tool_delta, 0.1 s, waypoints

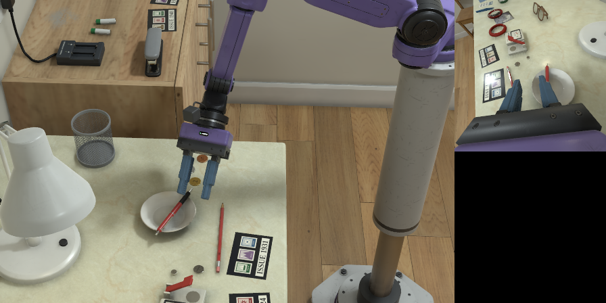R -65 1041 1004, -22 64 -74, -96 0 28, 36. Camera 1125, 0 68 73, 100 0 0

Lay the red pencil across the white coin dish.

R489461496517501487500
